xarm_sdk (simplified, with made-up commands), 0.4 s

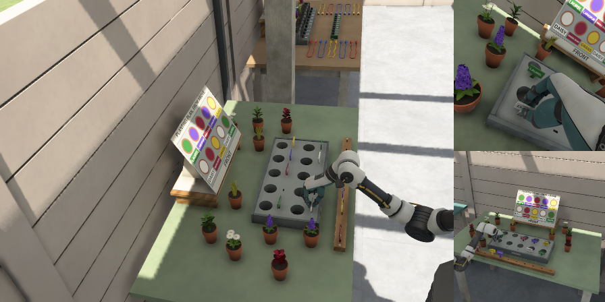R 588 -302 43, 3 15 -99, 99 13 5, 0, tips 15 40 124, 24 53 125, 6 54 125, -10 42 56, -22 42 51. Base. Camera 321 772 1161, 39 -69 -61, -90 -43 -9
arm.set_servo_cartesian([588.0, -301.9, 43.4, 176.9, -8.6, 97.7])
arm.set_gripper_position(0)
arm.move_thumb(15.2, 39.7, 124.1)
arm.move_index(24.3, 52.8, 125.2)
arm.move_middle(6.5, 53.7, 124.7)
arm.move_ring(-10.5, 42.1, 56.1)
arm.move_little(-21.9, 41.6, 51.4)
base.move(0.0, 0.0, 0.0)

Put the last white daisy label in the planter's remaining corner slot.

arm.set_servo_cartesian([587.8, -302.2, 34.0, 176.9, -8.5, 97.7])
arm.move_thumb(18.1, 60.0, 115.6)
arm.move_index(20.7, 42.5, 121.6)
arm.move_middle(5.5, 44.0, 119.9)
arm.move_ring(-10.7, 42.3, 55.7)
arm.move_little(-21.2, 40.7, 52.1)
base.move(0.0, -0.1, 0.0)
